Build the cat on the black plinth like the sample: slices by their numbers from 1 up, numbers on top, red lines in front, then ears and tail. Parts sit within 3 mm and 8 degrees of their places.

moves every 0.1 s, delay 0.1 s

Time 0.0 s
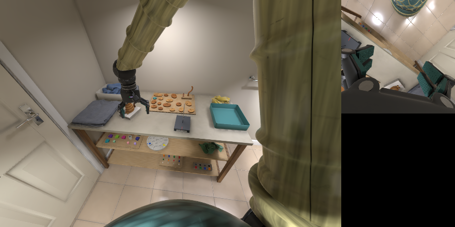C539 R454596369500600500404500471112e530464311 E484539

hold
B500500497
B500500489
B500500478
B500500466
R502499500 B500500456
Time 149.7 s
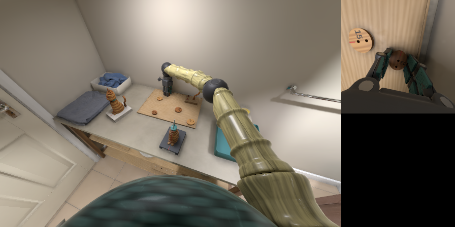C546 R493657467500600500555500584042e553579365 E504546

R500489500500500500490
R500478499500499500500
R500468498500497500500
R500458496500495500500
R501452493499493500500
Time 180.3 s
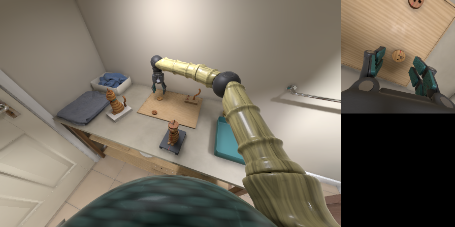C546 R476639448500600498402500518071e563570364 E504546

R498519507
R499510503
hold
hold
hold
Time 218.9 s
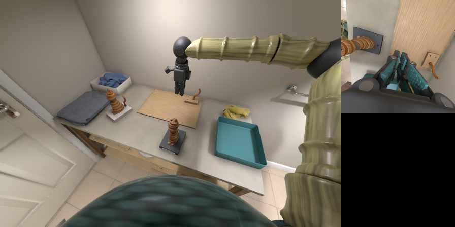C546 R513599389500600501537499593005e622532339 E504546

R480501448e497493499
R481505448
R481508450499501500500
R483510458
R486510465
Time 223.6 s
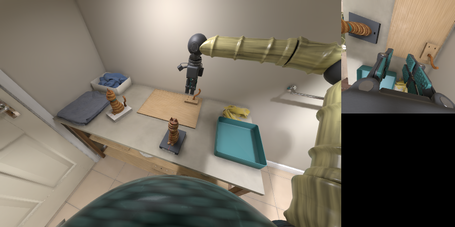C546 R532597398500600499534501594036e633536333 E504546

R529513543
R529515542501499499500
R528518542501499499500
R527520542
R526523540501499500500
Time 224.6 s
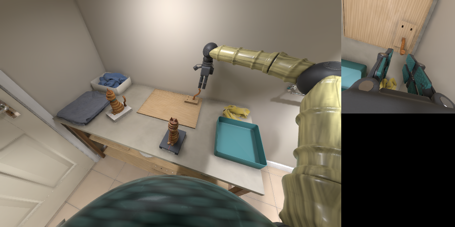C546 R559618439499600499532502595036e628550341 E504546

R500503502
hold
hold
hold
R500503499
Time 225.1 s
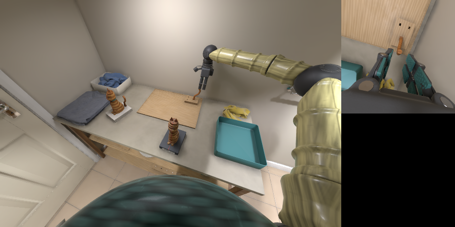C546 R560620440500600500531500595036e628552341 E504546

R500508498500501500500
R500515498
R500519499
R500521500
R500520500
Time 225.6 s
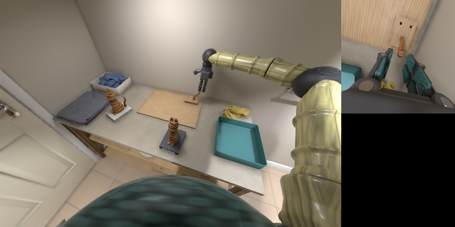C546 R560626440500600500532500595036e629555342 E504546

R500516500
R499511500
hold
hold
R500499500
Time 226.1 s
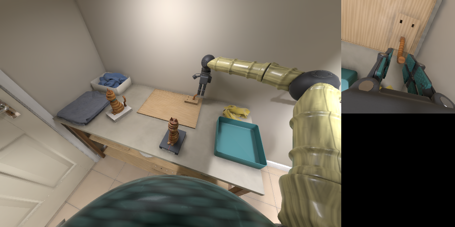C546 R560633440500600500532500595036e629558342 E504546

hold
hold
hold
R500500499500500500464
hold
hold
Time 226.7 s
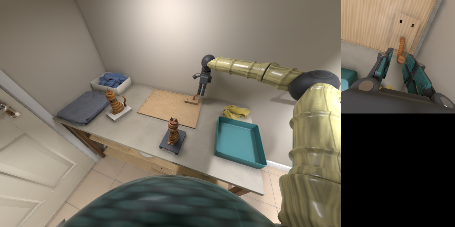C546 R560633440500600500532500595032e629558342 E504546

R499499500
hold
hold
hold
hold
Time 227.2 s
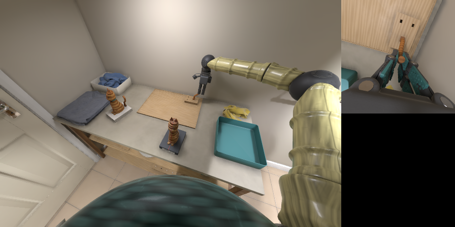C546 R560633440500600500532500595012e629558342 E504546

R499495500
R499489500
R499479500
R500471499
R498462496
R496456492
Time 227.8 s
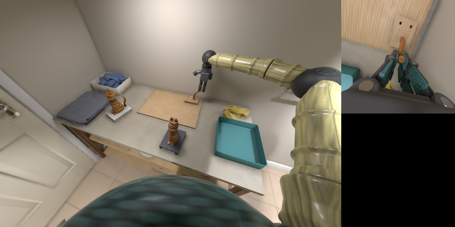C546 R560625440500600500532500595012e629554341 E504546

R491456484499501500500e504482493
R485460475499502500500
R482471466
R479481459500502500500
R477491456
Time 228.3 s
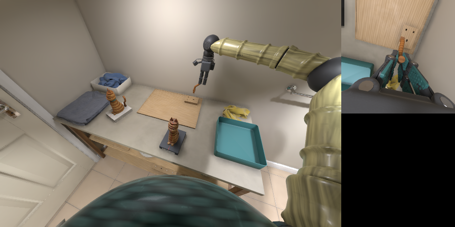C546 R555604429500600501534499594012e632544337 E504546

R476499455499501500500
R477506454
R477510454499501501500e509503493
R478514454
R479517455498501500500
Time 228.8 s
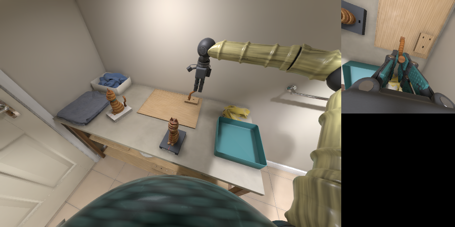C546 R543604405500600501536499593012e638540331 E504546

R478518456498501500500
R477520456
R479521457e502507501
R480522458500501501500
R481523459
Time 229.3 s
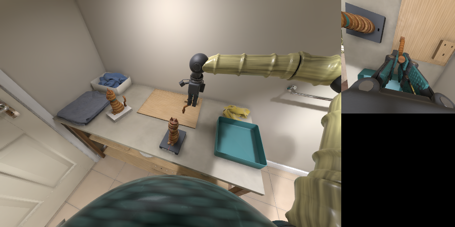C546 R532613381501600500537499593012e640541330 E504546

R481522460
R484519466499500500500
R487515474e494507507
R491511482
R494508487
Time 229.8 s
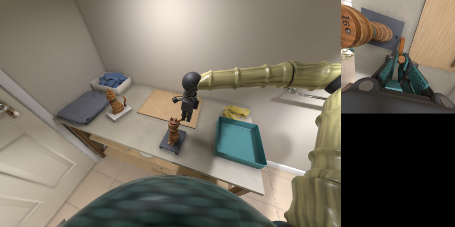C546 R523624361500600500538499593012e638544332 E504546

R497504493
hold
hold
hold
R499500500
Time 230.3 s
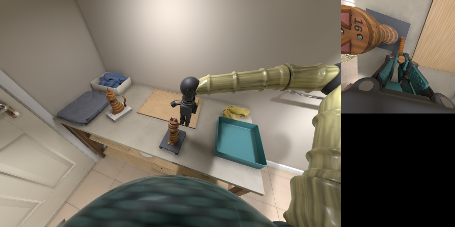C546 R522626358500600500538500593012e637545333 E504546

R499502500499501498500
R499504500
R499505500
R500505499
R501505499
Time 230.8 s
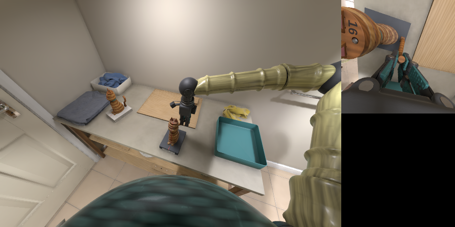C546 R522628358502600499539500592012e636545334 E504546

R500505500
R499507500
R499506500
R500505500
R500505500
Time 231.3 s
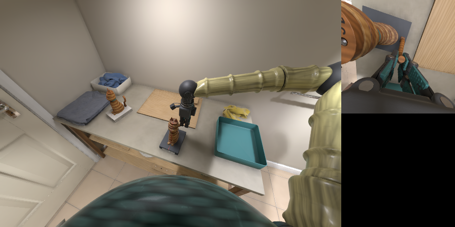C546 R522631358502600499539500592012e636546335 E504546

R500506500
R500505500
R500503500
hold
hold
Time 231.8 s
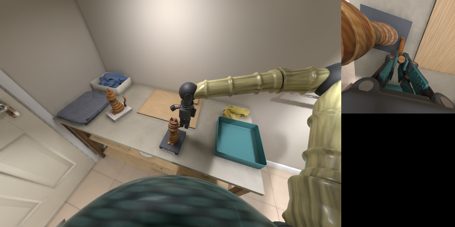C546 R522633358501600499539500592012e636548335 E504546

R499501500500500499522
hold
hold
hold
R500498500
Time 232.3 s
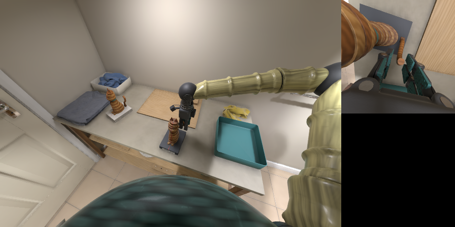C546 R522634358502600499538500592034e635547336 E504546

R500494500
R500489500
R500480499
R499471500e502489495
R499464501
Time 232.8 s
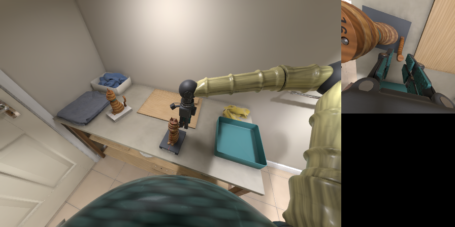C546 R522629358502600499539500592034e636545334 E504546

R500460503
R499456507
R498457509
R498462510e498486496
R499468509
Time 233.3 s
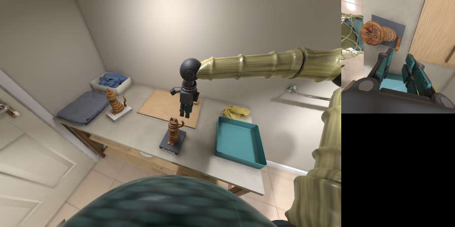C546 R521607361502600500538500592034e636534331 E504546

R500479506
R499487504
R499494501
hold
hold
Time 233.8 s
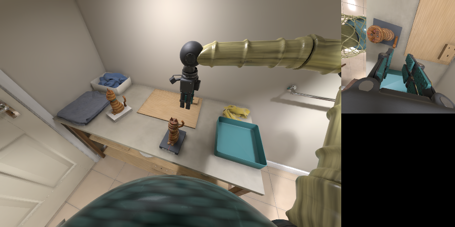C546 R521596363502600499538500592034e635530329 E504546

hold
hold
R500500500500500500540
R500497500500500500540
R500493500500500500540
R499486500500500500540
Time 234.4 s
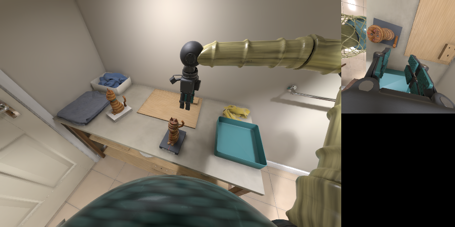C546 R521596363502600499539500592060e635530329 E504546

R499481500500500500535
R500479500
R500479500
R500485500
R499491500
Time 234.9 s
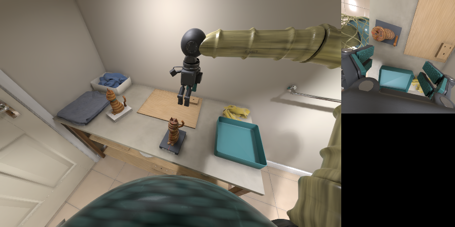C546 R521586364502600499539500592112e635526327 E504546

hold
R499498500
hold
hold
R500500500
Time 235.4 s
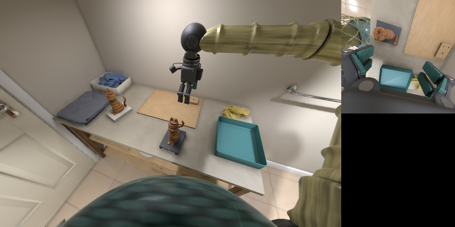C546 R521584363502600499538500592112e634524327 E504546

hold
hold
hold
hold
hold
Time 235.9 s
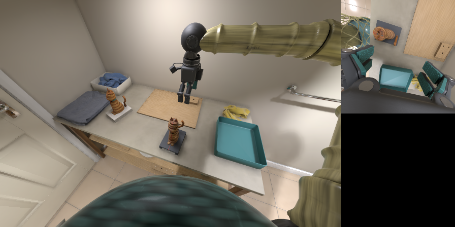C546 R521584364502600499539500592112e635524327 E504546

hold
hold
hold
hold
hold
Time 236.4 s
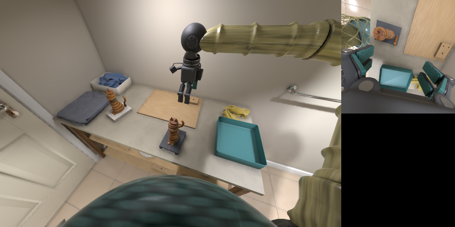C546 R521584363502600499539500592112e635524327 E504546

done
